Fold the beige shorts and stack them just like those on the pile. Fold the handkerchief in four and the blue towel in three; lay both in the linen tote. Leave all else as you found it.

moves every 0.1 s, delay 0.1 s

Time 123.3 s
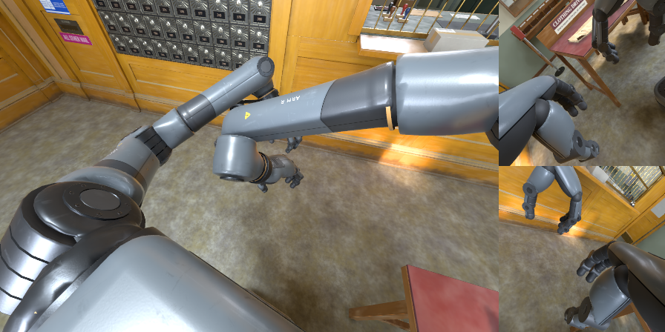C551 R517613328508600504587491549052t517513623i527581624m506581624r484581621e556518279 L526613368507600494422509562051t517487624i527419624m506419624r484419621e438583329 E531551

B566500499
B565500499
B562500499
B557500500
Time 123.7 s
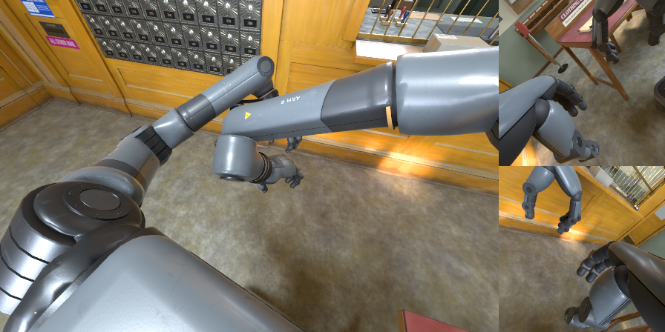C551 R517613328508600504587491549052t517513623i527581624m506581624r484581621e556518278 L525613367506600494422509562051t517487624i527419624m506419624r484419621e437583328 E531551

B551500500
B544500500
B535500500
B526500500
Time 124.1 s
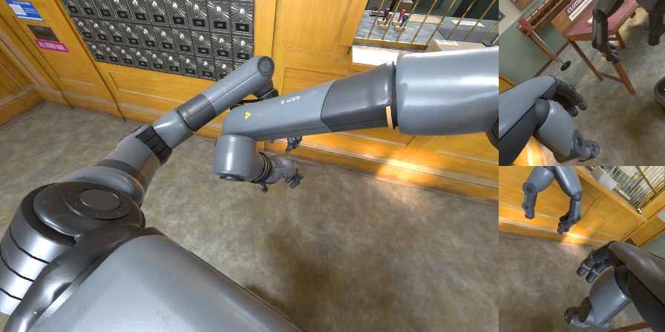C551 R517613328508600504587491549052t517513623i527581624m506581624r484581621e556518279 L525613367506600494422509562051t517487624i527419624m506419624r484419621e438583330 E531551

B515500500
B506500499
B500500497
B500500492
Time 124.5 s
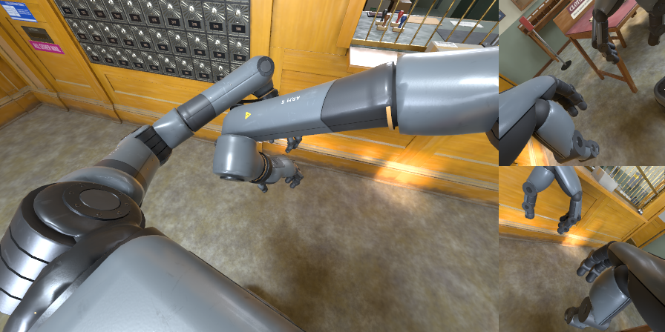C551 R517613328508600504587491549052t517513623i527581624m506581624r484581621e558518281 L525613367506600494422509562051t517487624i527419624m506419624r484419621e439583331 E531551

B501500485
B502500477
R502501501 L502501501 B503500470
B503500464
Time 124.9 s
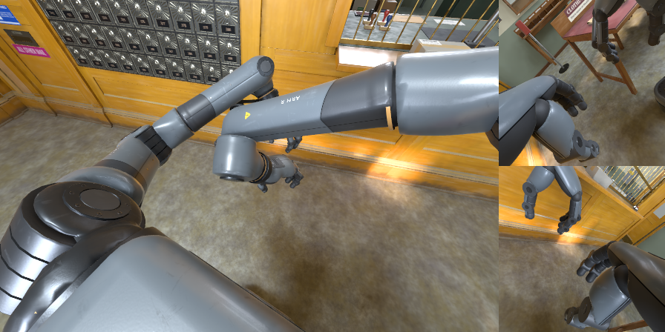C551 R517613328508600504587491549052t517513623i527581624m506581624r484581621e557518282 L526613368507600494422509562051t517487624i527419624m506419624r484419621e438583331 E531551

B503500458
L501500499 B504500453
B505500448
R501500500 B505500443
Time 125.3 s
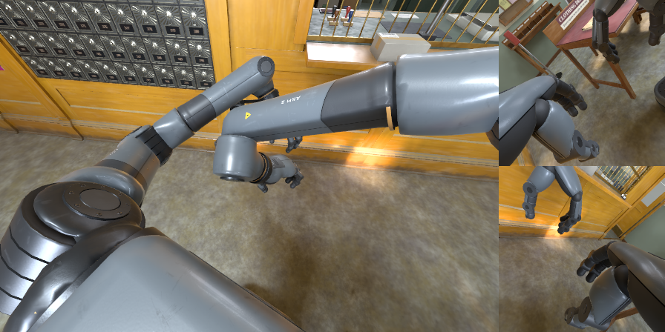C551 R517613328508600504587491549052t517513623i527581624m506581624r484581621e557518283 L526613368507600494422509562051t517487624i527419624m506419624r484419621e438583331 E531551

L501500500500501500500 B505499438
R501499499 B505499433
B506499429
B506499426
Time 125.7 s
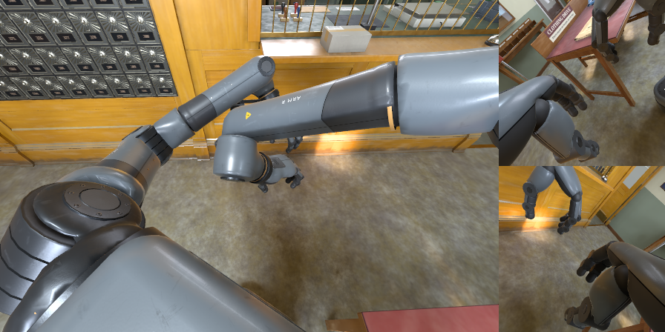C551 R518613328508600504587491549052t517513623i527581624m506581624r484581621e556518283 L526613367507600494422509562051t517487624i527419624m506419624r484419621e437583330 E531551

L501500500 B506499423
B506499420
R501500499 B507499418
R501500499 B507499416
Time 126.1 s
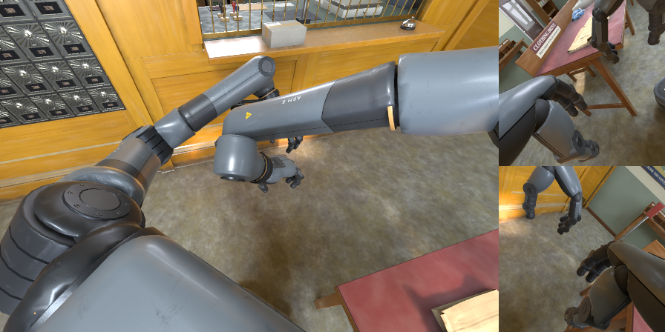C551 R518613328508600504587491549052t517513623i527581624m506581624r484581621e556518283 L526613367507600494422509562051t517487624i527419624m506419624r484419621e437583330 E531551

B507499415
B507499414
B507499414
B507499415
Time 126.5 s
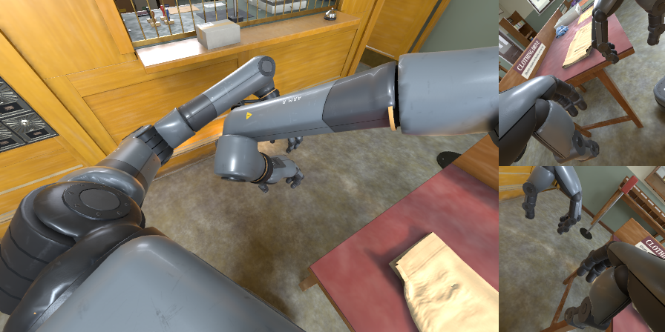C551 R518613328508600504587491549052t517513623i527581624m506581624r484581621e556518283 L526613367507600494422509562051t517487624i527419624m506419624r484419621e436583330 E531551

B507499416
B507499417
B506499418
B506499421
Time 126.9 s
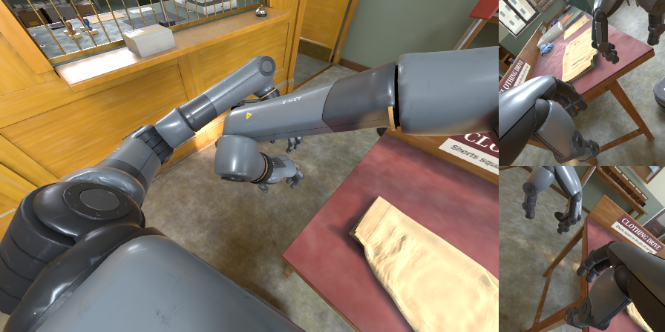C551 R518613328508600504587491549052t517513623i527581624m506581624r484581621e556518283 L526613367507600494422509562051t517487624i527419624m506419624r484419621e436583330 E531551

B506499424
B506499427
B506499430
B505499434
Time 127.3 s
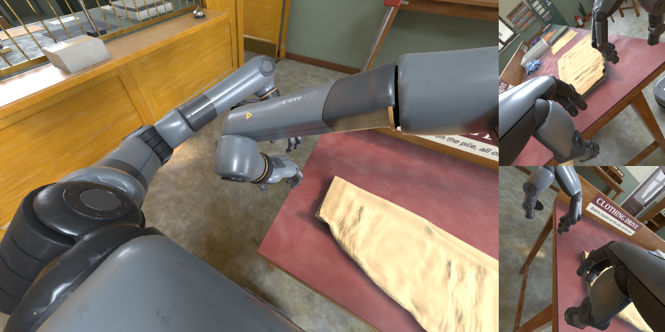C551 R518613328508600504587491549052t517513623i527581624m506581624r484581621e556518283 L526613367507600494422509562051t517487624i527419624m506419624r484419621e437583330 E531551

B505499439
L499499499 B504499444
B504499449
R499500500 B503499454
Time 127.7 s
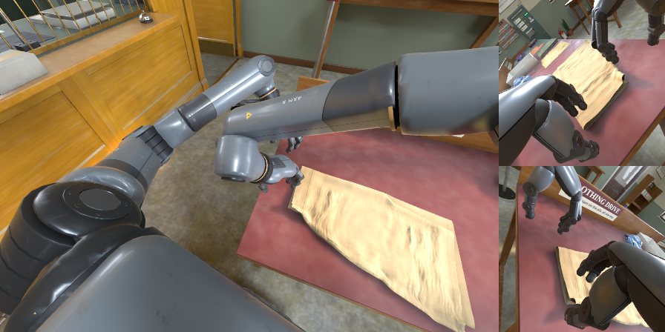C551 R518613328508600504587491549052t517513623i527581624m506581624r484581621e557518283 L526613367506600494422509562051t517487624i527419624m506419624r484419621e438583331 E531551

L499500500 B503499459
B503499465
B502499471
B502499477
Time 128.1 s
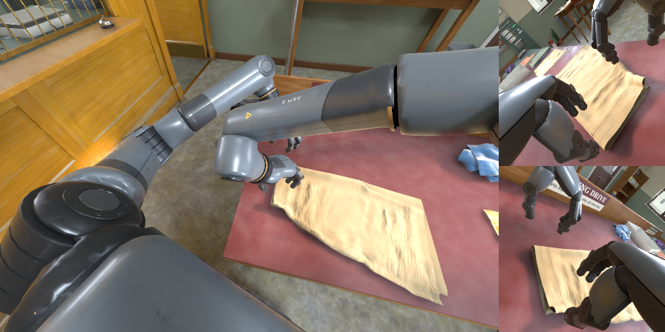C551 R518613328508600504587491549052t517513623i527581624m506581624r484581621e557518282 L526613368507600494422509562051t517487624i527419624m506419624r484419621e438583331 E531551

B501499483
R498499500 L498500500 B501499490
L498500500500499500500
hold
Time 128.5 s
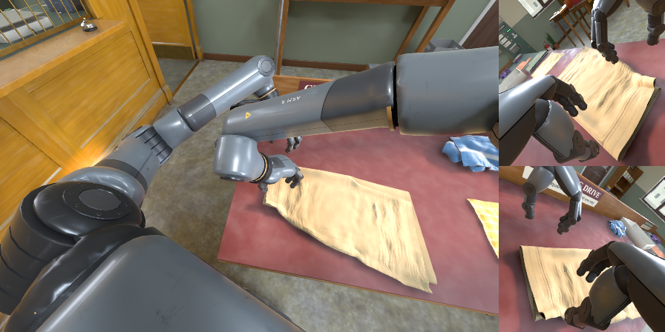C551 R517613328508600504587491549052t517513623i527581624m506581624r484581621e558518282 L525613368506600494422509562051t517487624i527419624m506419624r484419621e439583332 E531551

hold
hold
hold
R499510501500502500500 L499510499 B500500500
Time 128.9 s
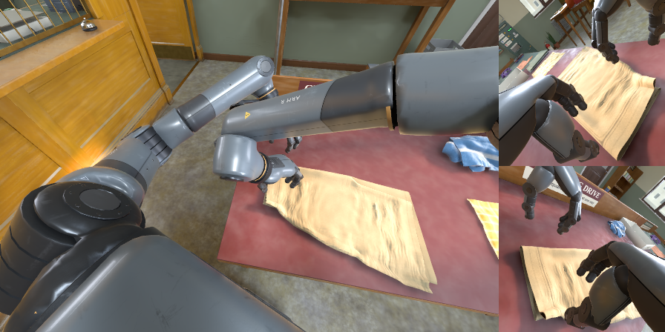C551 R517613328508600504587491549052t517513623i527581624m506581624r484581621e558518282 L525613368507600494422509562051t517487624i527419624m506419624r484419621e439583332 E531551

R498521502500504500500 L498521498
R498528503500504500500 L498528498
R498529504500504500500 L498530498
R498530504500504500500 L498530497
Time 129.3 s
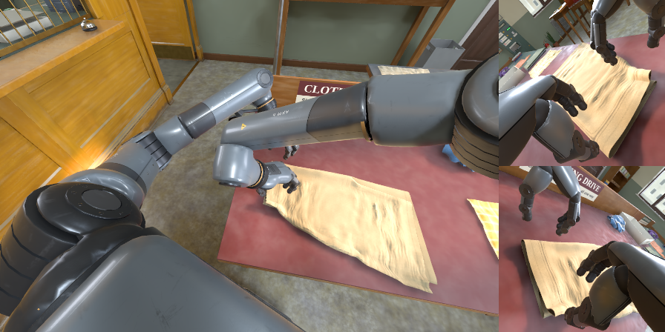C551 R517622329508600504589491545052t517513623i527581624m506581624r484581621e555523284 L525622367506600494422509562051t517487624i527419624m506419624r484419621e439586330 E531551

R498530503501504500500e494527506 L498529497
R499527502501504500500e499532506 L498527498
R499524502500504501500e503530504 L499523499501499500500
R500520501e504527503 L500519499
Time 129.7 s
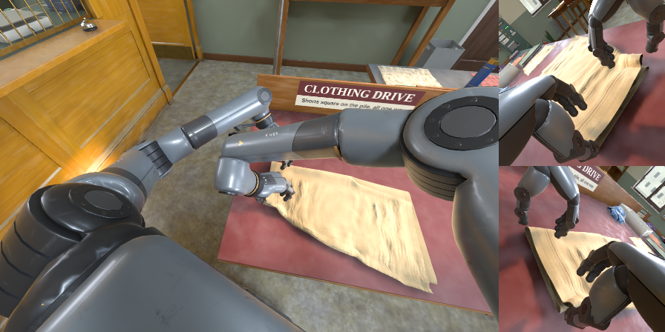C551 R516634330508600503592491539052t517513623i527581624m506581624r484581621e552535287 L524634366507600494422509561051t517487624i527419624m506419624r484419621e439590328 E531551

R500516500501501500500e506523501 L501515499
R500513499e504519501 L500512500
R500512499500500500500e502514500 L499510500
R500507500e501507500 L500506500
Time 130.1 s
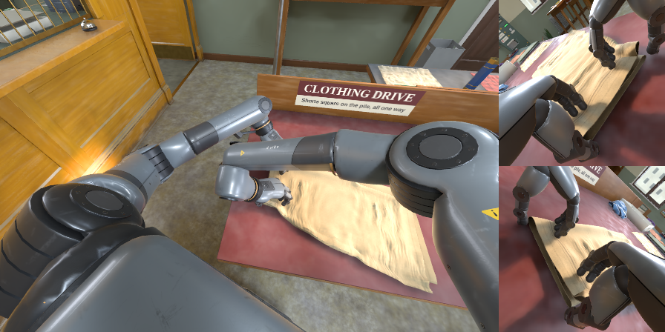C551 R516641330508600504592491537052t517513623i527581624m506581624r484581621e554546287 L524641366507600495421508561051t517487624i527419624m506419624r484419621e439592326 E531551

hold
Lt500501500
Lm500500501
Rt500502500i500497500m500498500r500498500 Lt500498500i500502501m500502501r500503500
R501503501499500501500t500504500i500498500m500499500r500495500 L500505499500500501500t500495500i500502500m500501500r501506500
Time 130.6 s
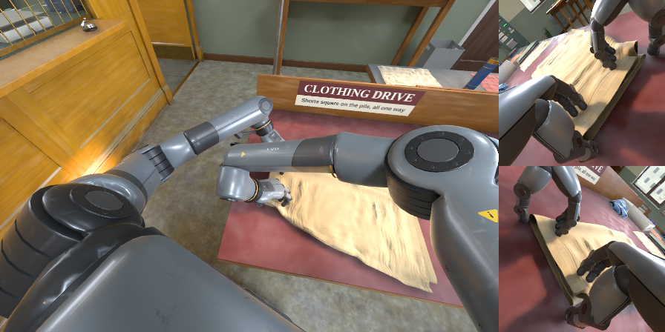C551 R516642330508600503592492538052t517513623i527581624m506581624r484581621e554547288 L524640367506600496421508561051t517487624i527420624m506419625r484419621e439592327 E531551

R503503502499500502500t501510499i500495500m500498500e510505499 L501505499501500502500t500488499i500506500m500503500
R504504502499500503500t502520497i499489499m500495499r500496500 L502505498501500502500t501478497i499511499m500506499r500504500
R504504501499500503500t503530493i499483497m500491498r500497500 L502504498501500503500t502478495i499514498m500507499r500503500
R502504501t502528492i499481497m500490499r500496500 L501505499t502483496i499514498m500508499r500505500
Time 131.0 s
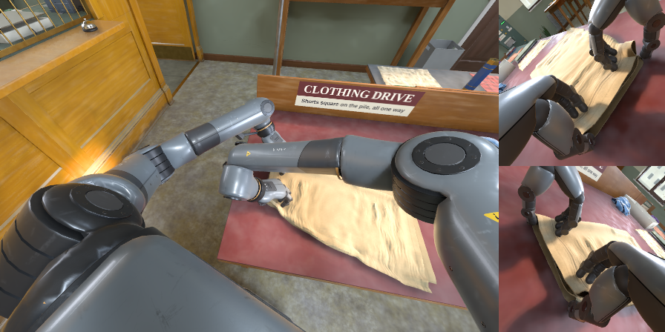C551 R517643331505600503593495537033t518527622i526576624m506577623r485576621e557549288 L525641366505600497421506561031t517471622i526425625m506424624r485425621e439592327 E531551

R501504500t501518495i499483497m500491500r501494500 L500505501501500502500t501491498i499512498m500507499r501507500
R500504499t500505499m500493500r501493500 L499505501t500498500m500505500r501506500
R500504499t499497502i499490498m500495500r501492500 L499505501t499501501m500504500r500505500
R500504499t499494503i499493499r501493500 L500505501m500503500r500504500
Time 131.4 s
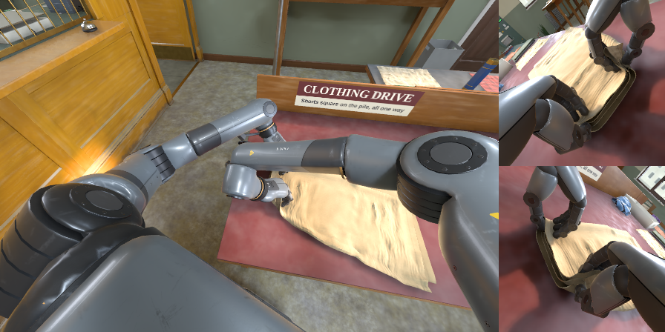C551 R518643332504600503593495538005t519546617i525567623m506568623r485569621e558549288 L526641365503600497421504561013t519461620i526431624m506431623r486432621e440592327 E531551

R500504499t499493503i500495499m500498500 L500505501t499499500i499508499m500504500r500503500
R500504499498500501500t499494503i500496500 L500505501t500496499i499509499m500504500r500503500
R500504499t500498502i500495500m500498501r500498499 L500505501t500492498i499510498m500505500
R501504500t501507498i499492499m500496500 L500505501t501487496i499513497m500506499r500503500
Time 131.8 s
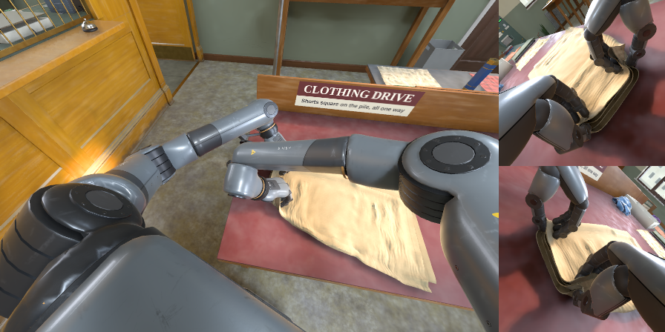C551 R519643332504600503593495538011t518538621i525565624m506566623r486563621e559549288 L527641364503600497421504561009t519460620i525435624m506434623r486436621e440592327 E531551

R502504500t501514495i499488497m500494499r500498500 L500505502t501486495i499514496m500507499r500503500
Rt501514494i499488496m500494498r500497500 L500505501i499513496m500507498r500503500
R501505499t502515494i499487496m500494498 L500505501t501487494i499514496m500507498r500503500
R501505500t502517492i499485495m500493498r500498500 L500505501t502486493i499515495m500507498r500503500
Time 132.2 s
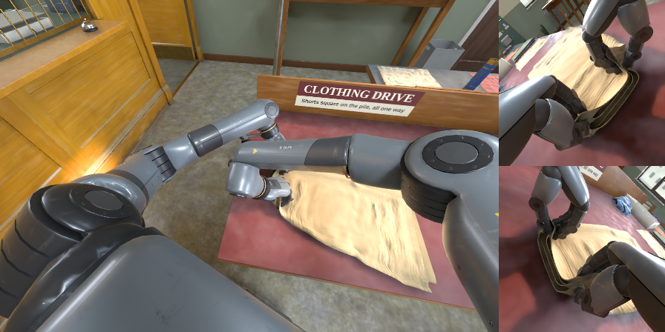C551 R519643332504600503593495538003t518543620i525562623m506563623r486560621e560548287 L527641364503600498421504561000t519455619i525439623m506438623r486439621e441593327 E531551

R502504500t502518492m500492498 L501505501t502485493i499515495m500507498r500503500
Rt502519491i499485495r500498500 L501505500t502483492i499516494m500507498
Ri499485495m500492498 Lm500507498r500502500
Rt503520490i499484494m500491497r500498500 Lt502482491i499517494m500507497
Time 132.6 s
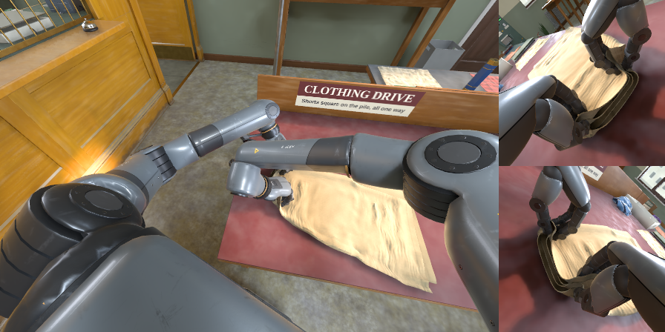C551 R520642333504600502593495538002t518543620i525560624m506562624r486558621e561548287 L528641363503600498421504561000t518455619i525439624m506440623r486442621e441593327 E531551

R501505499
Ri499484494r500498500 L501505501m500508497r500501500
Rm500491497 Lt502481491
Rt503521490 L500505501r500502500
Li499518493
hold
Ri499483494
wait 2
R505492498498500501500m500490496r500499500 L504493500501499500500
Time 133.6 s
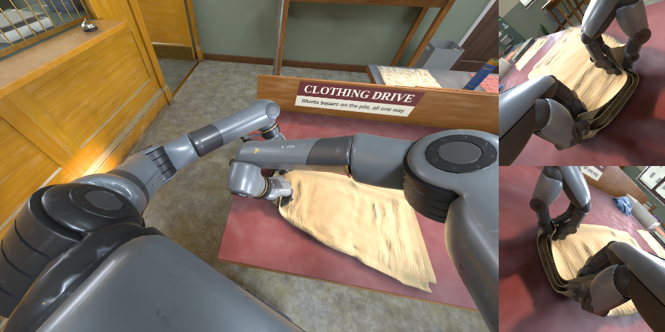C551 R520642333504600502592495538002t518543621i525560624m506561624r487556621e561548287 L528641363503600498421504561000t518456620i525440624m506441623r487444621e441593327 E531551

R510479497497500501500 L508480499502499500500
R513469497498500501500t503522489 L512469499t503480490m500507497
R513463496i499483493 L513463497501499501500
R513460496 L513461497500498501500
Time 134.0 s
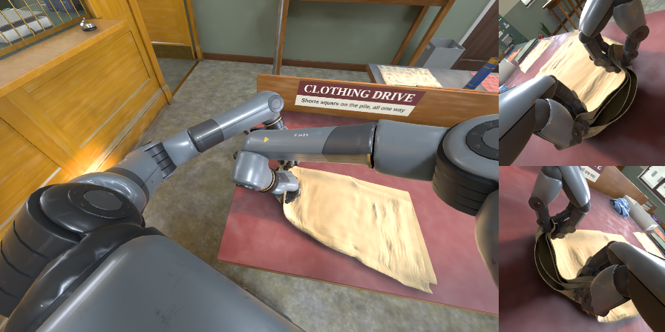C551 R524632331503600500592498538001t518543621i525560624m506561624r487556621e565542286 L531631362503600499421503561000t517455620i525440624m506442623r487445621e441591327 E531551

R514460496500500501500 L513461498m500507497r500501500
R514459496 L513460498500499500500
R515458496 L514459498500498501500
R515457496499499501500 L514458497
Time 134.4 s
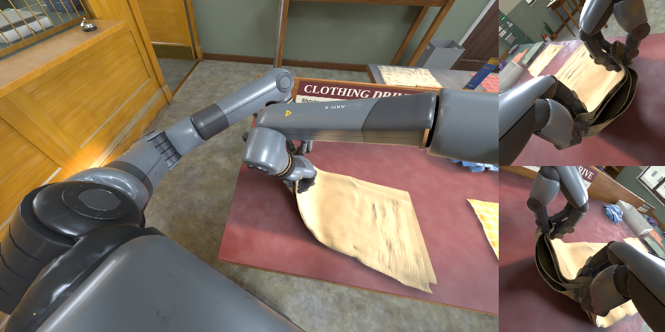C551 R530615329502600500592498538001t518543621i525560624m506561624r487556621e574530281 L537614361502600499419502559000t517455620i525440624m506442623r487446621e445586331 E531551

R515457496r500499500 L514457497500498501500m500508497
R515457495 L513458497
R514458496500500500500 L513458498500498500500i498518493
R513459496500499500500 L511459498501498500500
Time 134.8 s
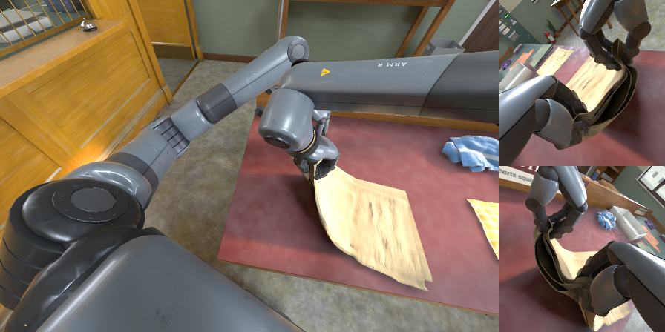C551 R537596328500600500592500539001t517543621i525560624m506561624r487555621e583519274 L542596360500600499418501557000t517455620i525440624m506442624r487446621e451579336 E531551

R513460496 L510460498501497500500i498519493
R512461496500499500500 L509462498500497500500t503480490
R510466496 L508466498500498500500t503479490r500501500
R505479497 L504480499m500508496
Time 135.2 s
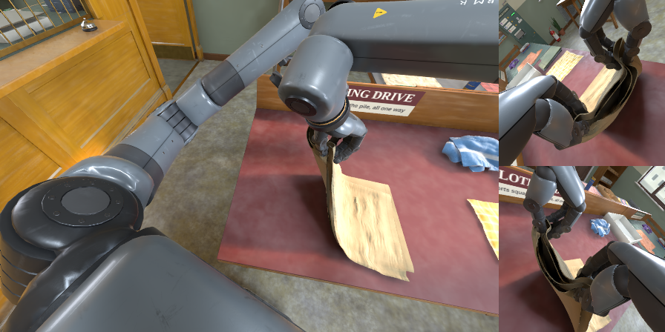C551 R542579327500600501591500541001t517543621i525560624m506561624r487555621e589511266 L547579359500600500416500554000t517455620i525440625m506442624r487446621e456571339 E531551

L501494501500499500500i498519492
Lm500509496
Lt504479489r500501500
R500501500
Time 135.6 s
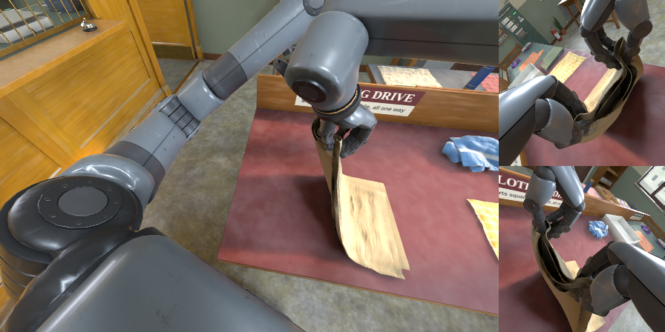C551 R543575326500600500591500541001t517543621i525560624m506561624r487555621e590509264 L548575358500600500415500553000t517455620i525440625m506442624r487447621e458569339 E531551

Lt504478489i498520492
hold
hold
hold
R503489498500499500500 L502489500500499500500
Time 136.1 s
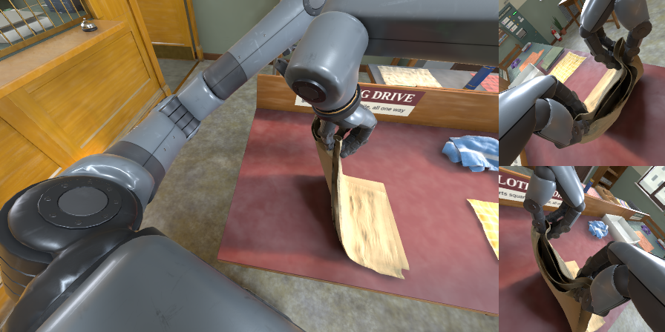C551 R543575326500600500591500541001t517543621i525560624m506561624r487555621e590509264 L548575358500600500415500553000t517455621i525440625m506442624r487448621e458569340 E531551

R506476497500498500500 L504476498500498500500e505485504
R509467495500498500500 L506468497501497500500
R510464494499498500500 L506465497500497500500
R510462495499498500500 L506462498500497500500
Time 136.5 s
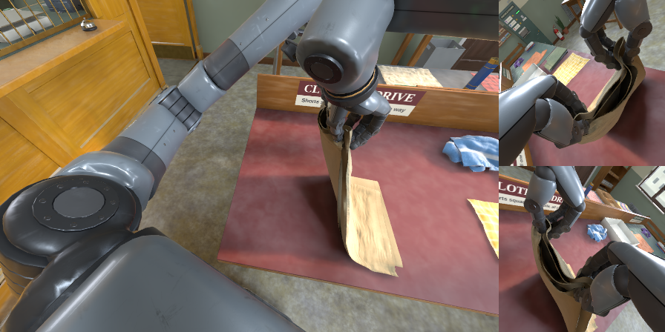C551 R546566326500600501590500543001t517543621i525560624m506561624r487555621e592506260 L549566357500600500414500550000t517455621i525440625m506442624r487448621e460563341 E531551

R510462496500498500500e503484481 L507461498500496500500
R510461496500498500500e500480479 L507461498500496500500
R510461495500498500500e500484481 L506462497500496500500
R510464495500497500500 L505464497501495500500
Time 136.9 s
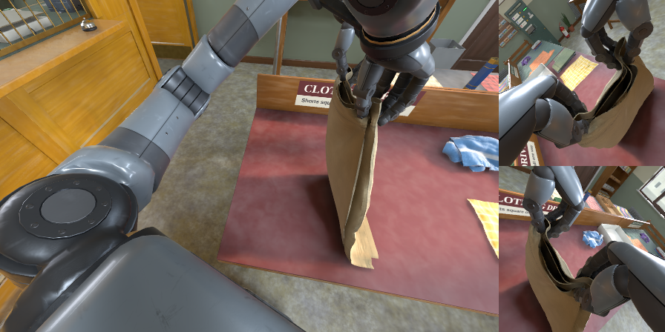C551 R550550324500600500589500546001t517543621i525560624m506561624r487555621e593499252 L552550356500600499411500546000t517455621i525440625m506442624r487448621e466554341 E531551

R510468495499497500500 L504468498501495500500
R509472496499497500500 L503473499500495500500
R508477497500496500500 L501479500500495500500
R507482498500495499500 L500483500500494499500
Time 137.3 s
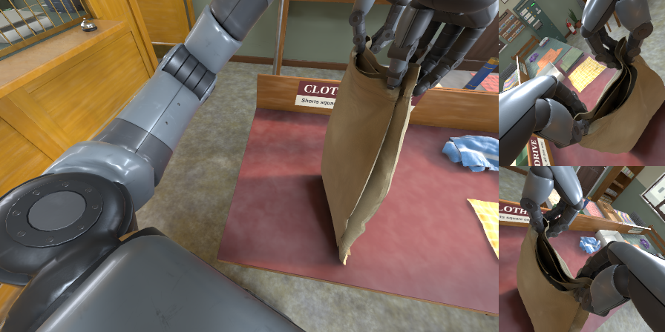C551 R554536322500600500587500550001t517543621i525560624m506561624r487555621e594496246 L554536354499600500408500540000t517455621i525440625m506442624r487448621e470545341 E531551

R506485498500494499500 L498486499500492499500
R507488498499493500500 L497488499501490500500
R508489498499492500500t503522489 L496489499501489500500
R509489498500490500500 L495490499500488500500
